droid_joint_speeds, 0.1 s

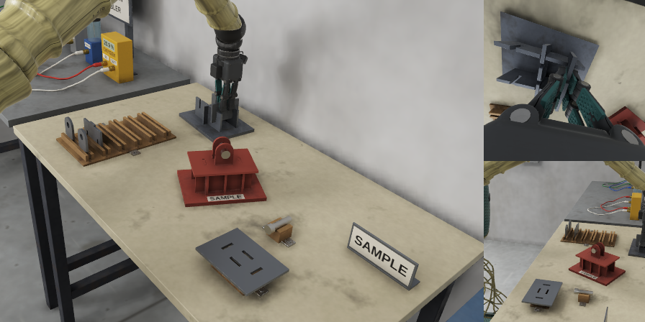R joints 119 6 7 67 -12 -53 33, 943 -252 85, -1 -1 -100, -47 -88 1, 6. Torso joints 666. Base. Camera -286 -851 708, 79 34 -51, 44 -90 8

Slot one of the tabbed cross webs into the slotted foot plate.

[-0.05, 0.00, -0.01, -0.01, 0.00, 0.05, 0.00, 1.00, -0.003, 0.000, 0.000, 0.00]
